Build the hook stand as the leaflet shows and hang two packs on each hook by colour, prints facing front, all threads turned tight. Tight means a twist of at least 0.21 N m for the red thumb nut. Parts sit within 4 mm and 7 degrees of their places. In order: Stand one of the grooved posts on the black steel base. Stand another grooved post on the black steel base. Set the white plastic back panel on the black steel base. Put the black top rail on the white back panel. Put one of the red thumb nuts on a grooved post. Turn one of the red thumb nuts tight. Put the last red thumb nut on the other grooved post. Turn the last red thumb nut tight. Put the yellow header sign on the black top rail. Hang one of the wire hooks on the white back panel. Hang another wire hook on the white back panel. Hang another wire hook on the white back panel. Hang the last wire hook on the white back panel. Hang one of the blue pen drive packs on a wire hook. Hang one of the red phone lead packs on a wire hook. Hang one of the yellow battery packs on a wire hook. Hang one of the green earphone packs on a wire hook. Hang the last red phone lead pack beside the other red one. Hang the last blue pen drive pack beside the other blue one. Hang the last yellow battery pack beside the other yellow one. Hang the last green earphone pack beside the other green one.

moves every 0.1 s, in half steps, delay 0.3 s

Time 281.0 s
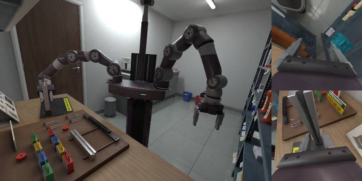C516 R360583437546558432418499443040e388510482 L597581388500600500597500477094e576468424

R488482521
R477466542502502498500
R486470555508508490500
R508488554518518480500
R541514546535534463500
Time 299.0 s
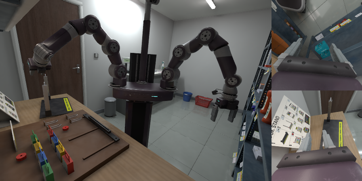C516 R357535426433557547558502581040e441464431 L635581410500600500600500510094e605468439

B503501510
B507500519
B512500535
B517501549
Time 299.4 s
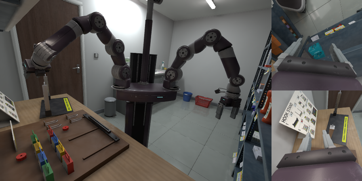C516 R365535411429557542552502586040e446464424 L643581418500600500598500518094e610468443

B521502559
B523503565
B524503567
B522503564
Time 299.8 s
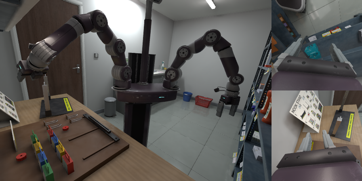C516 R374535387425557533541502591040e456464407 L650581427500600500596500530094e615468449

B520502558
B516501547
B511501532
B505501516
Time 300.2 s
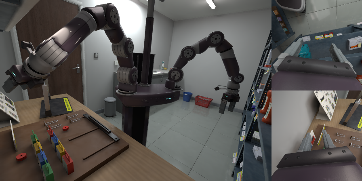C516 R399535349420557517522502597040e474464387 L662581444500600500588500548094e623468458

hold
hold
hold
hold
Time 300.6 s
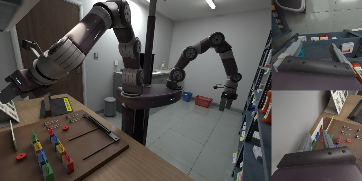C516 R411535336418557511514502599040e481464381 L665581451500600500584500555094e624468461

hold
hold
hold
R484516493495512497500
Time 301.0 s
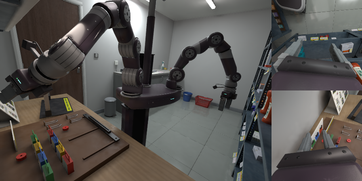C516 R411535336418557511514502599040e481464381 L665581452500600500584500555094e624468461

R471536480490524494500
R467556464488536491500
R469568456487546489500
R466570458491550488500
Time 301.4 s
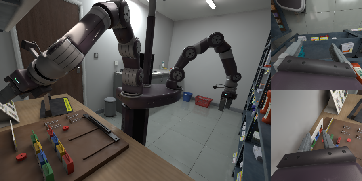C516 R410536336419558513518503598040e479465379 L665581452500600500584500555094e624468461

R464566467496548484500
R467552479501538485500
R473536490502526489500
R485518499501512494500
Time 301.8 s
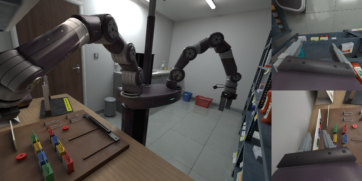C516 R403550327433566533550508586040e469484363 L665581452500600500584500555094e624468461

hold
hold
hold
R498498502
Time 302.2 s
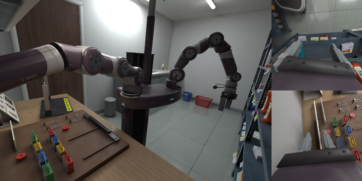C516 R397559323448571547567501574040e461507355 L664581451500600500584500555094e624468461

hold
hold
hold
hold
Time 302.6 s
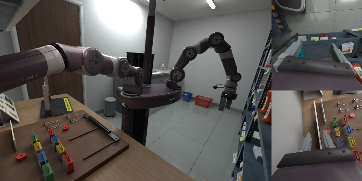C516 R397559323447571546567501574040e461507355 L665581452500600500584500555094e624468461

R492510510500502500500
R482522519
R478524521
R482522520
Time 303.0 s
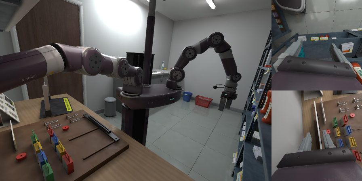C516 R397559323447571546567501574040e461507355 L665581452500600500584500555094e624468461

R484520520
R487516517
R494508510
hold
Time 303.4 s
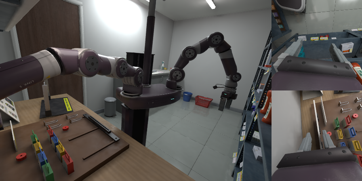C516 R392565328448571547568501574040e457508356 L665581452500600500584500555094e624468461

hold
R500498502500500500460
hold
hold
hold
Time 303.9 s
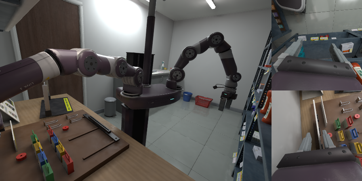C516 R391567328448571547568501574040e457508357 L665581452500600500584500555094e624468461

hold
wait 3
R500474502
R500452502
R503440505497502503500
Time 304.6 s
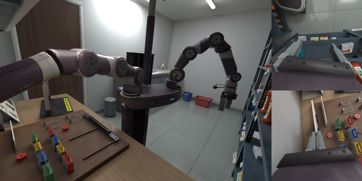C516 R391567328448571547567501574005e457509357 L665581452500600500584500555094e624468461

R506438509490500510500
R514432517480500519500
R525430527473500525500
R544436548476500522500
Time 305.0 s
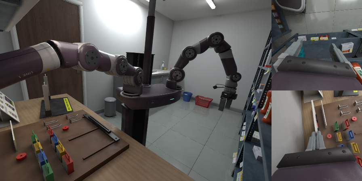C516 R391556329445571545567506574005e459499359 L664581451500600500584500555094e624468461

R560446566486502511500
R571456580500502498500
R575466588510504492500
R566474600515506486500
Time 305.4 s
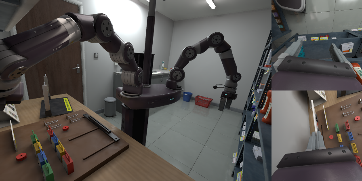C516 R400543338434568532564529571005e469474373 L665581452500600500584500555094e624468461

R554476613518508481500
R538480623520510479500
R523482628520512481500
R506484628515516486500
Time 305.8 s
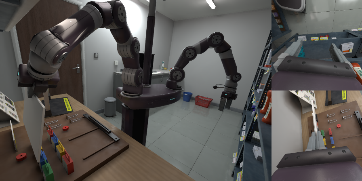C516 R414538360441570540568516572005e478462387 L665581452500600500584500555094e624468461

R494484626508518492500
R482488621503518497500
R475490614500518500500
R476492594500514500500
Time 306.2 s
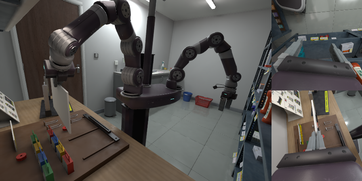C516 R416536385452571551574502567005e479457397 L665581452500600500584500555094e624468461

R480494566502510500500
R489496533
R496496509
R498496500
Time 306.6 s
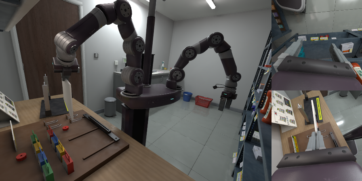C516 R411535408459572556582502558005e480454408 L665581452500600500584500555094e624468461

hold
hold
hold
R500494500e498494500 L500496500
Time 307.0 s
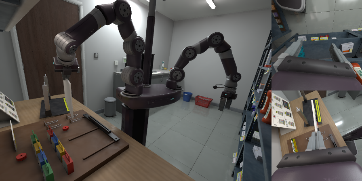C516 R411534410459571557582501557005e479454408 L665581452500600500584500555094e624468461

R500484500e498482498 L500484500e500486500
R500468500e498468498 L500470500e500470500
R500456500e500456500 L500458502e500458500
R500446502e502452502 L500448502e496450501
R500444502e505452503 L500444500e494448501
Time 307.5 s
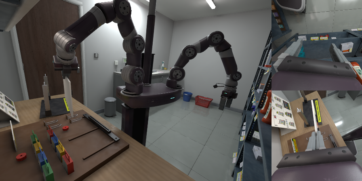C516 R410531409459571557582501557005e479450408 L665577452500600500584500555094e624465461

R500446500e502452502 L500446500e496450501
R500452500e500454500 L500454500e500456500
R500456500e500456500 L500458500e502458500
R500458500e500458500 L500458500e502458500
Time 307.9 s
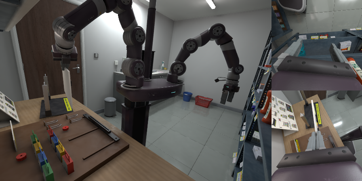C516 R410519410459571557582501557005e480440409 L665566452500600500584500555094e623454462

R500462500e498460498 L500462502e504460499
R500474502e495466497 L500476502e508472498
hold
L500498500
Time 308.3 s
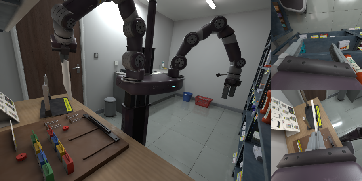C516 R410511409459571557582501557005e480433409 L665558452500600500584500555094e623446461

hold
hold
hold
B499500500
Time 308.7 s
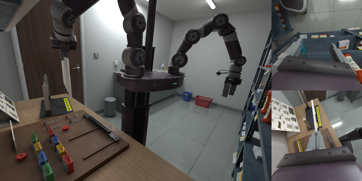C516 R410509410459571557582501557005e479428408 L665556452500600500584500555094e624443461

B493499500
B483497500
B472496501
B463495501
B454493501
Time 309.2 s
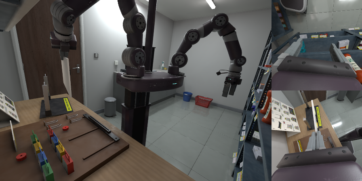C516 R410509410459571557582501557005e477428411 L664556453499600500584500555094e622443464

B446492501
B440491501
B437490501
B436490501
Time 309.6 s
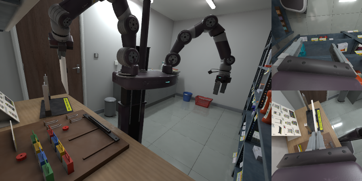C516 R399509422459571557582501557005e468428421 L654556465500600500583500555094e613443475

B435490501
B437491501
R502498500 B440491502
B444491502
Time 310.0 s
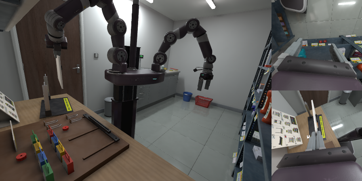C516 R381509442459571557582501557005e450428441 L635556486500600500583500555094e595443495

B452492501
B461494500
B469496500
B479497501
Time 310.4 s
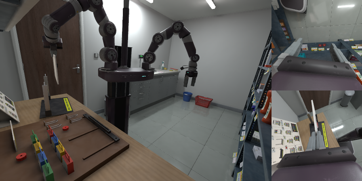C516 R361509465459571557582501558005e428428465 L615555509500600500583500556094e573443520

B491499500
hold
hold
hold
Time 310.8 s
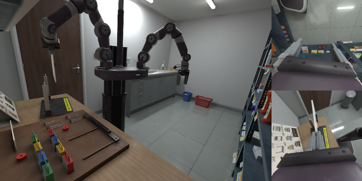C516 R353509473459572556581501558005e422428472 L607555519500600500583500556094e567443527

hold
hold
R472496502497500503500
R449492499495500505500
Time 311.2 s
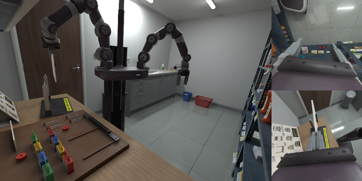C516 R354509472459571557582501558005e422428472 L608556517500600500583500556094e567443527

R432482497498500502500
R426478498502500500500
R446494498504500499500
R471514498
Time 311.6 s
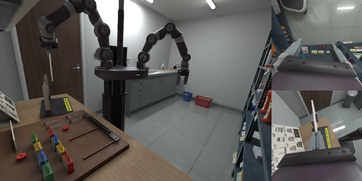C516 R348508473458572555582504558005e419429472 L607556518500600500583500556094e567443527

R490512500
hold
hold
hold
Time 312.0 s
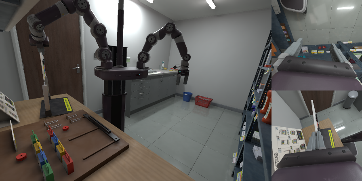C516 R336508472459571557582502557005e411433468 L607555518500600500583500556094e567443527

hold
hold
R500500500
hold
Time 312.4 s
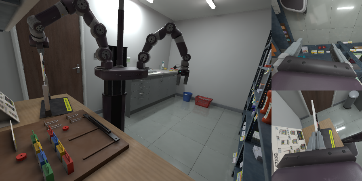C516 R336508472458571557582502557005e411433468 L607556518500600500583500556094e567443527

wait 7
R502500500
R502504500
R502506500500500498500
R502508500
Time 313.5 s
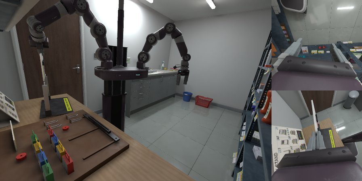C516 R336508472458571557582502557005e411433468 L607556518500600500583500556094e567443527

R502508500
R502508500
R502506500
R502506500
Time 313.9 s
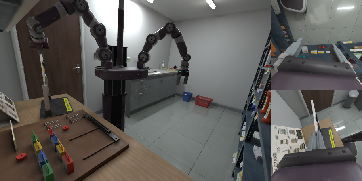C516 R336511472459572557582502557005e410434468 L607556518500600500583500556094e567443527

R500508502
R500508502
R500508500
R502508500
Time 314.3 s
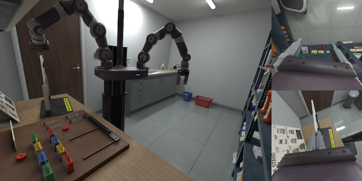C516 R336513472459572557582501557005e409434467 L607556518500600500583500556094e567443527

R502508500
R502506500
R500504502
R500502502
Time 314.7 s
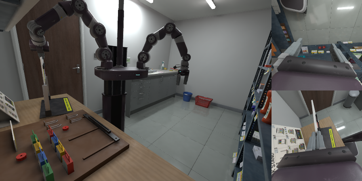C516 R336515472459572557582502557005e408435467 L607556518500600500583500556094e567443527

hold
hold
R502524500
R502552500
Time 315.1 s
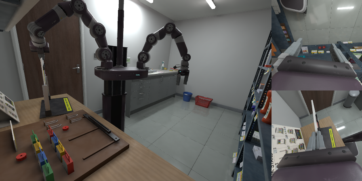C516 R336516472459572557582501557005e408435466 L607556518500600500583500556094e567443527

R500568500
R500576500
R502580500
R502582500
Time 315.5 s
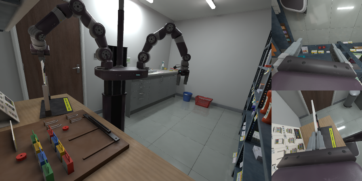C516 R336524472459571557582502557005e403439464 L607556518500600500583500556094e567443527

R502580500
R504576501
R502560500
R502540500
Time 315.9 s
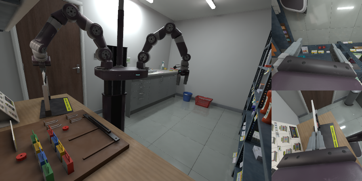C516 R336542472459571557582501557005e395449459 L607555518500600500583500556094e567443527

R502528502
R502518502500500500500
R502508500
hold
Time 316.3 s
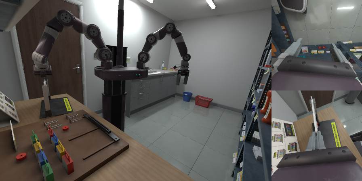C516 R336554471459572557582501557005e391455457 L607555518500600500583500556094e567443527

R502500502
hold
R500500502500500498535
hold
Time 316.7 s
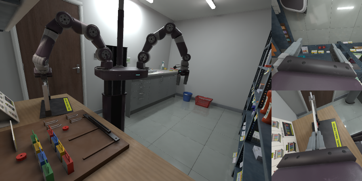C516 R336557471459571557582501557005e390457456 L607556518500600500583500556094e567443527

R500500500
hold
hold
hold
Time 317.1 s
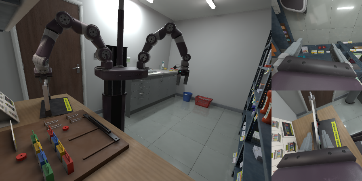C516 R336557471460571557582501557040e390457456 L607556518500600500583500556094e567443527

hold
R513476483
R525452464500496502500
R532434452499478506500
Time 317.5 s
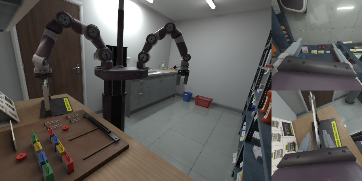C516 R336557471460572557582501557040e390457456 L607556518500600500583500556094e567443527

R535424445498460509491
R536424441496446511500
R538438442496440511491
R544454439497436507500
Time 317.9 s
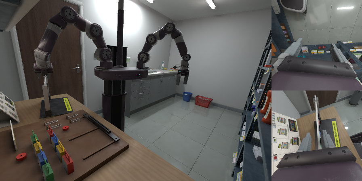C516 R342544461448570549571504570039e403446456 L607555518500600500583500556094e567443527

R551470435496436501500
R560486431497434497500
R568498429499434494500
R574510430500436490500
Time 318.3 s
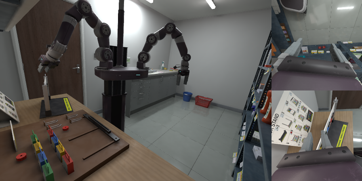C516 R351534450429567522537509592030e416438461 L608556518500600500583500556094e567443527

R581522431501436487500e527494519
R587534431505436485500e515498505
R592544434508436480500e510504498
R595550438512436479500
